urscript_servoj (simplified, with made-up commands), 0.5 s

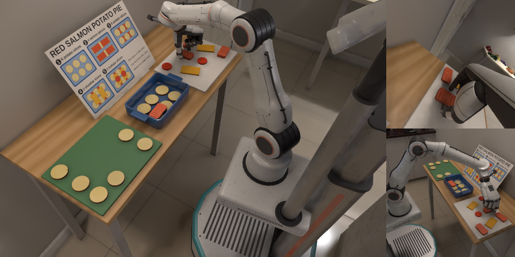R joints 28 25 89 -61 70 71, 571 -403 41, -1 -1 -100, -13 -99 1, 31, tips 22 30 177, 22 102 178, 9 62 106, -14 57 94, -30 56 84. Torso joints 391. Base. Camera 97 678 909, 23 -59 -77, -92 -39 3
servoj([0.4802, 0.4358, 1.5613, -1.0686, 1.2143, 1.2312])
rq_move(197)
set_thumb([0.022, 0.030, 0.177])
set_index([0.022, 0.102, 0.178])
set_middle([0.009, 0.062, 0.106])
set_ring([-0.014, 0.057, 0.094])
set_little([-0.030, 0.056, 0.084])
set_torso([0.391])
set_base([0.000, 0.000, 0.0000])

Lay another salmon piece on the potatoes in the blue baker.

servoj([0.4791, 0.4434, 1.5731, -1.0711, 1.1970, 1.2525])
rq_move(198)
set_middle([0.009, 0.062, 0.105])
set_ring([-0.014, 0.058, 0.093])
